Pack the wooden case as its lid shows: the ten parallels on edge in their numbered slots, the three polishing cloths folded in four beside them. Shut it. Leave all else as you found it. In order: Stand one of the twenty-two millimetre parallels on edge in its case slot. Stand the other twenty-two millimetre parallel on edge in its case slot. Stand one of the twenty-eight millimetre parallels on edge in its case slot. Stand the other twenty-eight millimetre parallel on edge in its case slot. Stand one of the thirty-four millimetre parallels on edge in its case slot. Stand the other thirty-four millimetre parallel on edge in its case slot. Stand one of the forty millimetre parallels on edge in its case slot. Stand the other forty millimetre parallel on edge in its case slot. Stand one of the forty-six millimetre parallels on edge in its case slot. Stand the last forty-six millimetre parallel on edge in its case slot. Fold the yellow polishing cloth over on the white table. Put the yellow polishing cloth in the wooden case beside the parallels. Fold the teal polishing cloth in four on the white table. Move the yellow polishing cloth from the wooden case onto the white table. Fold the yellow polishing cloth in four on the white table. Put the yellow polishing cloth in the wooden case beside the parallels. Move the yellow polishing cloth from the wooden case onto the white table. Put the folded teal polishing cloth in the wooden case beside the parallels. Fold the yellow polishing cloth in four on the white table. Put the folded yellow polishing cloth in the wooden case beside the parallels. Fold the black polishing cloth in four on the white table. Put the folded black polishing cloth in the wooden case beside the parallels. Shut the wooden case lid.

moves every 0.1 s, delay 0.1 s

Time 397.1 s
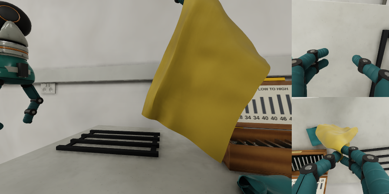C500 R519457304500600500402500521000t500493646i512506648m488506648e576425264 L419517321500600500521500598045t500531645i512470646m488469646e371447265 E512500

hold
hold
hold
hold
L501500500500500499500
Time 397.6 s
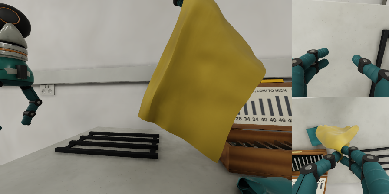C500 R519458304500600500402500521000t500493646i512506648m488506648e576425264 L419518321500600500521500598045t500531645i512470646m488469646e371448265 E512500

L504499499500500498500
L509497498499500496500e499503500
L514496497498500493500t500501500i500499500e499503500
L519495496498500490500e499503500
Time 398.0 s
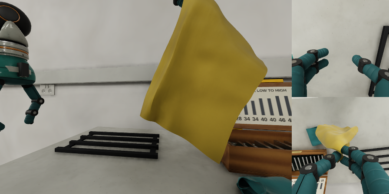C500 R519458304500600500402500521000t500493646i512506648m488506648e576425264 L422517320505600499521500598045t500531645i512470646m488469646e371448265 E512500

L523492495498500488500m500499500
L524493494497500487500
L524493495497500487500t500501500i500499500
L524493496498500487500
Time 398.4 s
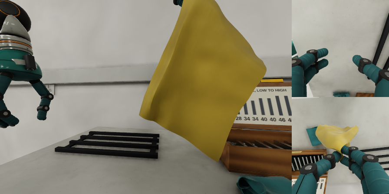C500 R519457304500600500402500521000t500493646i512506648m488506648e576425264 L432513318522597495521500598046t500532645i512469646m488469646e371449264 E512500

L525493495498500488500t500501500i500499500m500499500
L525494494497500488500i500499500
L524494495497500487500t500501500i500499500m500499500
L524493495498500487500i500499500m500499500
